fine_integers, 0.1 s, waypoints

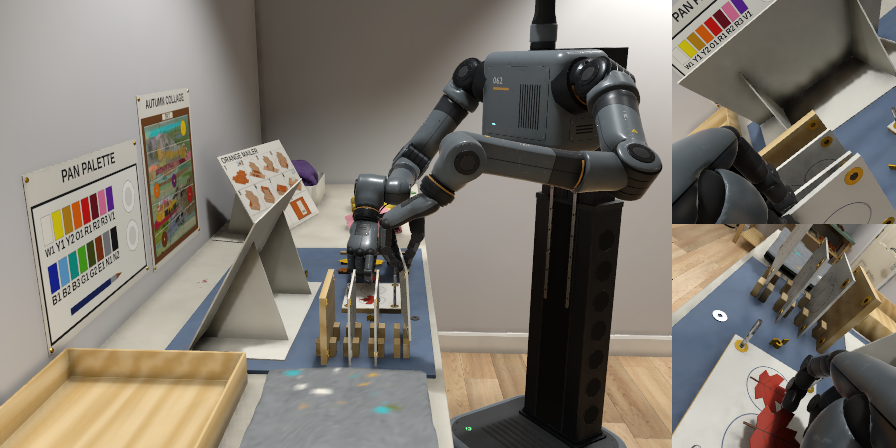R 566 9 47, 0 -1 -100, 68 73 -1, 27, tips 17 17 108, 27 77 109, 6 44 72, -13 40 64. L 651 283 185, -1 0 -100, -84 55 0, 0, tips 17 -39 124, 24 -53 126, 6 -53 124, -13 -51 121. Base. Camera 1277 1236 557, -44 -86 -26, -89 46 -2
56647,912,4666,11540,29204,-157,2674,1709,1714,10784,2673,7677,10862,560,4399,7245,-1314,4009,6449,65053,28256,18528,14943,-27555,21,0,1703,-3903,12354,2401,-5336,12570,560,-5299,12385,-1294,-5121,12108,0,0,0

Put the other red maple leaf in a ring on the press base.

56565,844,4625,11530,29174,-112,2528,1721,1801,10712,2678,7623,10933,560,4393,7296,-1310,4011,6440,65029,28220,18498,15080,-27411,94,0,2278,-7587,10261,2200,-2911,11327,560,-4503,11900,-1203,-4527,11839,1,-1,1
